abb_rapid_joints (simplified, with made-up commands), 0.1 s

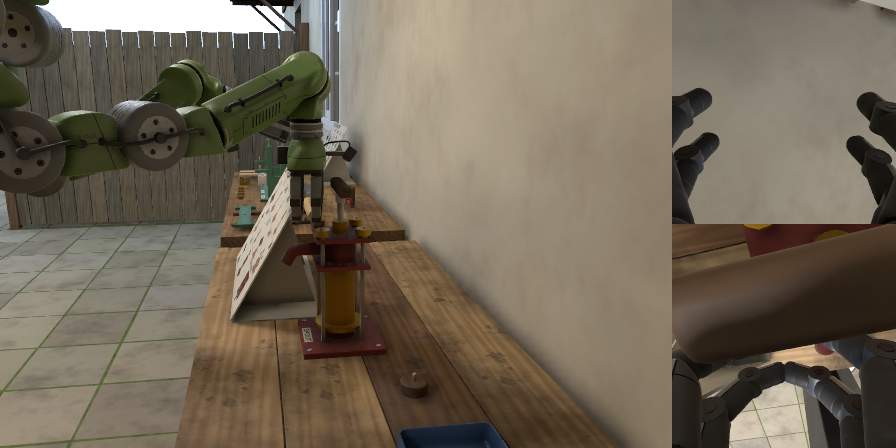R joints -25 18 62 31 122 145 -105, 554 25 230, 0 0 -100, -31 -95 0, 18, tips 18 -17 145, 18 17 145, -18 5 141, -18 -5 141. L joints -6 -45 79 93 3 -75 -53, 576 216 370, 89 18 -41, -20 98 0, 102, tips 19 59 146, 18 -59 147, -18 -59 147, -18 58 147. Torso joints 792. Base. Camera 323 -951 482, 27 93 -25, 96 -28 0
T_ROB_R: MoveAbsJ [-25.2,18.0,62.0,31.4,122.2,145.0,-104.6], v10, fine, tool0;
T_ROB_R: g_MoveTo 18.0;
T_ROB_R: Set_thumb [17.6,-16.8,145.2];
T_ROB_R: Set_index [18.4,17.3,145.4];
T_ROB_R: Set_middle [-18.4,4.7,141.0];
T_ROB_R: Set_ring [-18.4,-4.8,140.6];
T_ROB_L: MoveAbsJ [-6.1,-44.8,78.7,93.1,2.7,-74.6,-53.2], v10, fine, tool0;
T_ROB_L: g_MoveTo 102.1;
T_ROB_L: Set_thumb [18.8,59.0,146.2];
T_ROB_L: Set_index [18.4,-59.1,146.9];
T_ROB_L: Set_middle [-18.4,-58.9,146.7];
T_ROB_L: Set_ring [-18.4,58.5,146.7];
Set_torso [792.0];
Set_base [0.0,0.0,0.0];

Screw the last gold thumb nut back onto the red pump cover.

T_ROB_R: MoveAbsJ [-25.1,17.9,62.7,30.9,121.9,145.3,-105.5], v30, fine, tool0;
T_ROB_R: g_MoveTo 17.9;
T_ROB_R: Set_thumb [17.6,-17.8,145.2];
T_ROB_R: Set_index [18.4,18.3,145.4];
T_ROB_R: Set_middle [-18.4,5.7,141.0];
T_ROB_R: Set_ring [-18.4,-5.8,140.6];
T_ROB_L: g_MoveTo 102.5;
T_ROB_L: Set_thumb [18.8,59.2,146.2];
T_ROB_L: Set_index [18.4,-59.4,146.8];
T_ROB_L: Set_middle [-18.4,-59.2,146.6];
T_ROB_L: Set_ring [-18.4,58.8,146.7];
Set_base [-0.2,0.1,0.0];
